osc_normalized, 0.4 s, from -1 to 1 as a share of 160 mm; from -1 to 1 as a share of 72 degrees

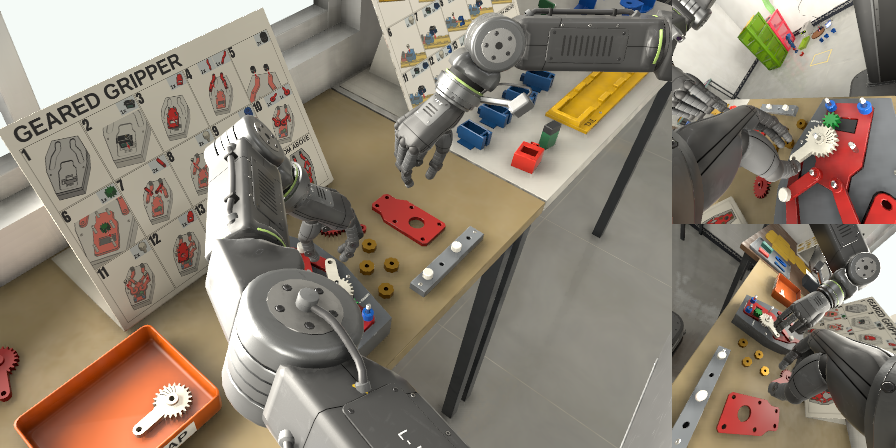R 473 -272 138, 0 0 -100, 42 91 0, 12, tips 13 22 105, 13 57 105, 6 37 62, -8 33 56, -18 32 50. L 518 -119 84, 0 0 -100, 68 74 0, 26, tips 13 -20 105, 20 -58 105, 5 -58 105, -8 -34 55, -18 -33 50. Base. Camera 200 315 701, 40 -57 -72, -81 -59 1

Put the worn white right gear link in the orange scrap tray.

[0.000, 0.000, 0.000, 0.000, 0.000, 0.000, 0.71, 0.000, 0.000, 0.000, 0.000, 0.000, 0.000, 0.000, 0.000, 0.000, 0.000, 0.000, 0.000, 0.000, 0.000, 0.000, -0.007, -0.005, -0.061, 0.001, 0.001, -0.007, 0.36, 0.000, 0.000, 0.000, 0.000, 0.000, 0.000, 0.000, 0.000, 0.000, 0.000, 0.000, 0.000, 0.000, 0.000, 0.000, 0.000, 0.000, 0.000]
